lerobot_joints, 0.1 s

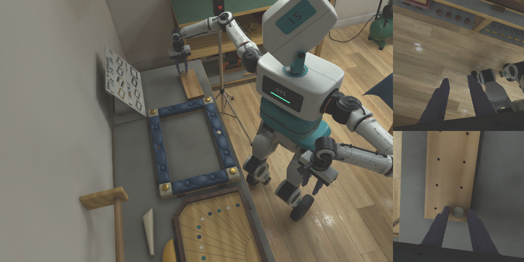R joints 69 117 -92 72 -73 73 -109, 113 -755 52, 1 0 -100, 87 -49 1, 38. L joints 91 74 -71 128 102 -105 51, 332 309 177, 0 0 -100, -8 -100 0, 38. Torso joints 343. Base. Camera 964 506 1242, -37 -53 -76, -74 67 -10
{"right_j1.pos": 68.6, "right_j2.pos": 117.4, "right_j3.pos": -92.1, "right_j4.pos": 71.7, "right_j5.pos": -73.3, "right_j6.pos": 73.0, "right_j7.pos": -108.8, "right_grip.pos": 30, "left_j1.pos": 90.6, "left_j2.pos": 74.3, "left_j3.pos": -71.5, "left_j4.pos": 128.0, "left_j5.pos": 102.1, "left_j6.pos": -105.0, "left_j7.pos": 50.7, "left_grip.pos": 30, "t1.pos": 342.6, "forward.pos": 0.0, "left.pos": 0.0, "turn_left.pos": 0.0}

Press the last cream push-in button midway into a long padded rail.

{"right_j1.pos": 68.6, "right_j2.pos": 117.4, "right_j3.pos": -92.1, "right_j4.pos": 71.6, "right_j5.pos": -73.2, "right_j6.pos": 73.0, "right_j7.pos": -108.8, "right_grip.pos": 0, "left_j1.pos": 90.6, "left_j2.pos": 74.3, "left_j3.pos": -71.5, "left_j4.pos": 128.0, "left_j5.pos": 102.1, "left_j6.pos": -105.0, "left_j7.pos": 50.8, "left_grip.pos": 30, "t1.pos": 342.6, "forward.pos": 0.0, "left.pos": 0.0, "turn_left.pos": 0.0}
